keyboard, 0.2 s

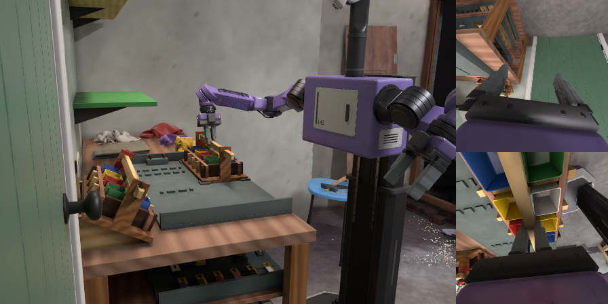R -69 335 1629, 12 94 -32, 94 0 34, 15. L 388 260 819, -57 82 -3, 6 0 -100, 94. Base. Camera 470, 0 23 97, 100 -1 0

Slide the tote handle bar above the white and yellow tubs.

R> a4 r1 w13 x6
